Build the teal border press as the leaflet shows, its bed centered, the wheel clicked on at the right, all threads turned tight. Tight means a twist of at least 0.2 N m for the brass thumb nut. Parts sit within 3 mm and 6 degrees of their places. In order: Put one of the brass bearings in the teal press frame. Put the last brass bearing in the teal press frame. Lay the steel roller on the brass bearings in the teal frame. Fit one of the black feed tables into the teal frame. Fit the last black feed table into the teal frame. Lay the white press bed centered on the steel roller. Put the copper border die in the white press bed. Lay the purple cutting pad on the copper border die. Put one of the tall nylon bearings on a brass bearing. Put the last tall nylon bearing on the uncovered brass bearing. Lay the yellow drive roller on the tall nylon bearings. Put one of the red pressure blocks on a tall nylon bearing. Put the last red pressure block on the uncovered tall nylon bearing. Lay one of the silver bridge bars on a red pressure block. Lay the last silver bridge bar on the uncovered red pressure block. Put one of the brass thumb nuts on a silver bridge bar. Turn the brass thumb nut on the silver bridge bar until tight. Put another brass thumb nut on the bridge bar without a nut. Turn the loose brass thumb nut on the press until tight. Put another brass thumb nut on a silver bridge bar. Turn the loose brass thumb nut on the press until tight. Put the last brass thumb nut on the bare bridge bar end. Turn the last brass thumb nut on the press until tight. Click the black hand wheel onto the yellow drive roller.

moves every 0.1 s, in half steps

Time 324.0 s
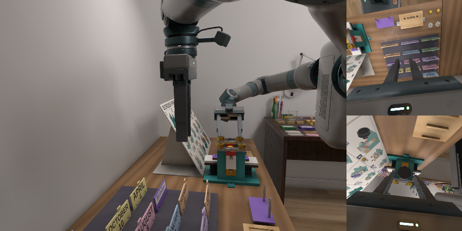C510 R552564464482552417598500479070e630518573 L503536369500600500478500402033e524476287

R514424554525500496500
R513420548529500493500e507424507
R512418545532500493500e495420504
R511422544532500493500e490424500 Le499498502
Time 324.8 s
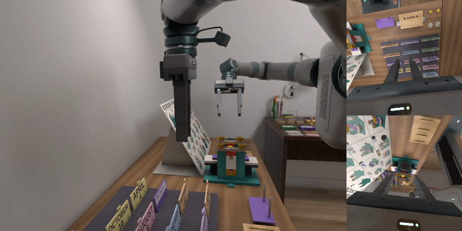C510 R555543478485574435598500478070e632498574 L503536369500600500478500402033e524475287

hold
hold
hold
hold
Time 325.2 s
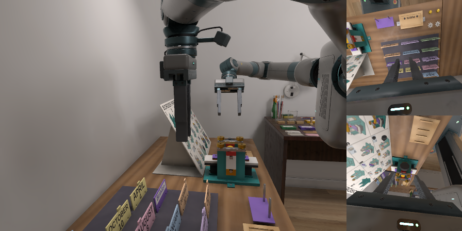C510 R555542478485574435598500478070e632497574 L503536369500600500478500402033e524475287

hold
hold
hold
hold
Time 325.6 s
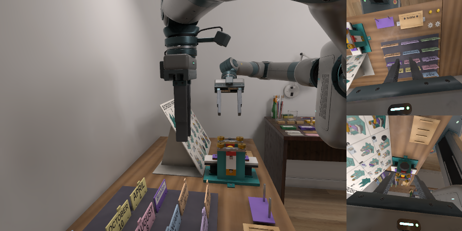C510 R555542478485574435598500478070e632497574 L503536369500600500478500402033e524475287

done
